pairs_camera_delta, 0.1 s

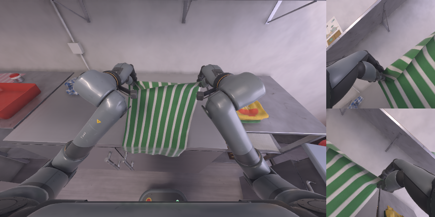R 163 -110 476, -3 18 98, -6 -98 18, 0, tips 14 43 123, 24 50 125, 6 52 126, -13 47 121. L -134 -120 484, 6 17 98, -12 98 -17, 0, tips 16 -39 125, 24 -54 126, 6 -53 126, -13 -48 121. Base. Head 0 49. Camera 554, 0 -66 -75

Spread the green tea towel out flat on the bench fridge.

R: position x=+0 y=+1 z=-3 rotation rx=+0.2 ry=+0.0 rz=-0.1 thumb thumb_x=+8 thumb_y=+34 thumb_z=-19 index index_x=-2 index_y=-22 index_z=-11 middle middle_x=+0 middle_y=-14 middle_z=-7 ring ring_x=-1 ring_y=+0 ring_z=+0 | L: position x=+0 y=+1 z=-3 rotation rx=+0.2 ry=+0.0 rz=+0.0 thumb thumb_x=+6 thumb_y=-42 thumb_z=-21 index index_x=-2 index_y=+24 index_z=-11 middle middle_x=+0 middle_y=+15 middle_z=-8 ring ring_x=+0 ring_y=-1 ring_z=+0 | base forward=+34 left=+0 turn_left=+0.1 | head pan=-0.1 tilt=+0.0
